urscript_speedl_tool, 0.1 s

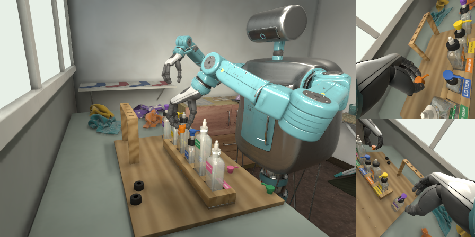R -19 135 1145, 12 98 -16, -79 0 -61, 44, tips 15 17 124, 24 77 125, 6 76 126. L 18 233 723, 0 100 0, 96 0 -28, 18, tips 15 -28 124, 24 -61 125, 7 -63 125. Base. Camera 447, 0 28 96, 100 -2 0

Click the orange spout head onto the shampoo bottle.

speedl(in_tool([0.000, 0.000, 0.000, 0.00, 0.00, 0.00]), a=5) # right
rq_move(138) # right
set_thumb([0.000, 0.000, 0.000]) # right
set_index([0.000, 0.000, 0.000]) # right
set_middle([0.000, 0.000, 0.000]) # right
speedl(in_tool([0.100, -0.031, -0.054, -0.06, -0.02, 0.78]), a=5) # left
rq_move(245) # left
set_thumb([0.000, 0.000, 0.000]) # left
set_index([0.000, 0.000, 0.000]) # left
set_middle([0.000, 0.000, 0.000]) # left
set_base([0.000, 0.000, 0.00])
